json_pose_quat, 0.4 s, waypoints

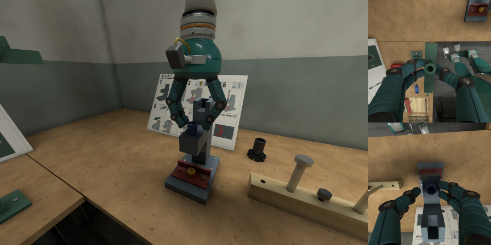R 440 43 182, -3 0 -100, 26 97 -1, 35, tips 0 -27 146, 12 26 147, -12 25 147. L 339 330 313, -1 1 -100, -31 -95 -1, 14, tips 0 16 145, 12 -15 146, -12 -15 146. Base. Head 11 23. Camera 194 18 283, 90 17 -39, 19 -98 0
{"right": {"position": [0.440, 0.043, 0.182], "rotation": [0.013, -0.129, -0.992, 0.002], "gripper": 0.035, "thumb": [0.000, -0.027, 0.146], "index": [0.012, 0.026, 0.147], "middle": [-0.012, 0.025, 0.147]}, "left": {"position": [0.339, 0.330, 0.313], "rotation": [0.004, -0.987, 0.159, 0.007], "gripper": 0.014, "thumb": [0.000, 0.016, 0.145], "index": [0.012, -0.015, 0.146], "middle": [-0.012, -0.015, 0.146]}, "base": [0.000, 0.000, 0.000], "head": [0.191, 0.401]}

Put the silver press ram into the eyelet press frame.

{"right": {"position": [0.436, -0.015, 0.206], "gripper": 0.040, "thumb": [0.000, -0.029, 0.146], "index": [0.012, 0.028, 0.147], "middle": [-0.012, 0.028, 0.147]}, "left": {"position": [0.338, 0.330, 0.314], "gripper": 0.000, "thumb": [0.000, -0.005, 0.134], "index": [0.012, 0.004, 0.138], "middle": [-0.012, 0.004, 0.138]}}
